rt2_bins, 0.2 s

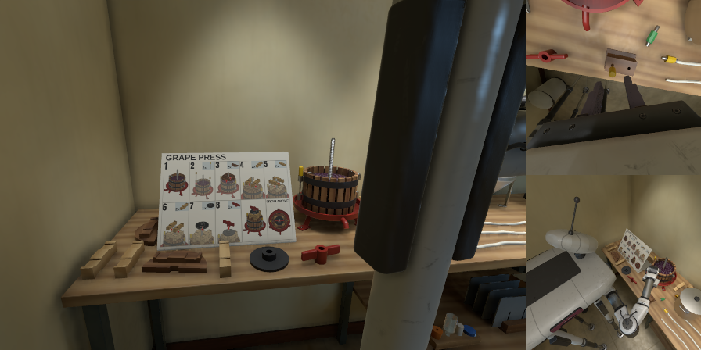R 504 -210 190, 1 0 -100, 29 -96 0, 37. Base. Camera -17 314 407, 93 -26 -26, -27 -96 1

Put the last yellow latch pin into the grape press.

0 128 128 127 128 129 128 169 128 128 128
